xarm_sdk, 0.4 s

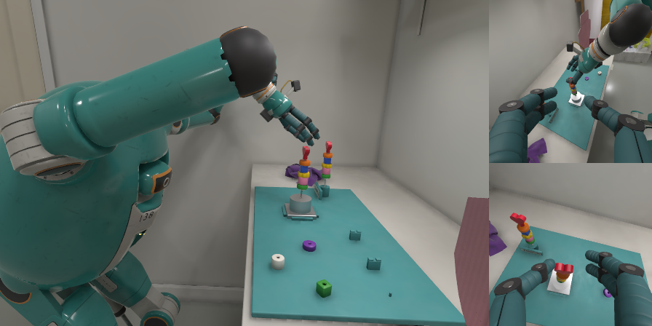R 521 116 231, 71 8 -70, 29 -94 18, 45, tips 0 -32 145, 12 30 147, -12 31 147. L 396 279 364, 51 -68 -52, -86 -46 -23, 40, tips 0 29 146, 12 -28 147, -12 -28 147. Base. Camera 441 -626 362, -11 96 -27, 99 12 2
right.set_servo_cartesian([521.1, 115.7, 231.5, 165.3, -43.4, 27.6])
right.set_gripper_position(301)
right.move_thumb(0.0, -31.5, 145.5)
right.move_index(11.5, 30.0, 146.7)
right.move_middle(-11.5, 30.6, 147.1)
left.set_servo_cartesian([396.2, 278.8, 363.8, -156.4, -55.1, -81.4])
left.set_gripper_position(271)
left.move_thumb(0.0, 29.2, 145.5)
left.move_index(11.5, -27.7, 146.7)
left.move_middle(-11.5, -28.3, 146.7)
base.move(0.0, 0.0, 0.0)

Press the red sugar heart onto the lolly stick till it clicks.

right.set_servo_cartesian([520.7, 125.5, 207.7, 165.3, -43.4, 27.6])
right.set_gripper_position(247)
right.move_thumb(0.0, -27.9, 144.3)
right.move_index(11.5, 26.5, 145.5)
right.move_middle(-11.5, 25.4, 146.6)
left.set_servo_cartesian([396.3, 278.7, 363.8, -156.4, -55.1, -81.4])
left.set_gripper_position(269)
left.move_thumb(0.0, 29.0, 145.5)
left.move_index(11.5, -27.6, 146.7)
left.move_middle(-11.5, -28.1, 146.7)
